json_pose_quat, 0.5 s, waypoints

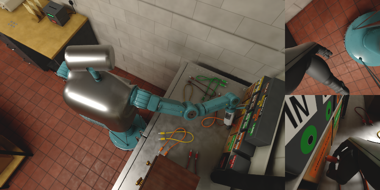R 192 -822 1105, 10 -56 -82, -94 21 -26, 5, tips 15 35 105, 17 66 107, 6 45 63. L 93 230 658, -75 -4 -66, -65 -16 75, 96, tips 15 12 123, 21 -106 124, 4 -106 125. Base. Camera -269 -405 2282, 34 19 -92, 38 -92 -5
{"right": {"position": [0.192, -0.822, 1.105], "rotation": [0.132, 0.567, -0.767, 0.270], "gripper": 0.005, "thumb": [0.015, 0.035, 0.105], "index": [0.017, 0.066, 0.107], "middle": [0.006, 0.045, 0.063]}, "left": {"position": [0.093, 0.230, 0.658], "rotation": [0.282, 0.698, -0.585, -0.302], "gripper": 0.096, "thumb": [0.015, 0.012, 0.123], "index": [0.021, -0.106, 0.124], "middle": [0.004, -0.106, 0.125]}, "base": [0.000, 0.000, 0.000]}

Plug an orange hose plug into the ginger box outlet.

{"right": {"position": [0.190, -0.802, 1.102], "rotation": [0.134, 0.570, -0.763, 0.272], "gripper": 0.007, "thumb": [0.016, 0.032, 0.106], "index": [0.017, 0.065, 0.107], "middle": [0.006, 0.044, 0.068]}}
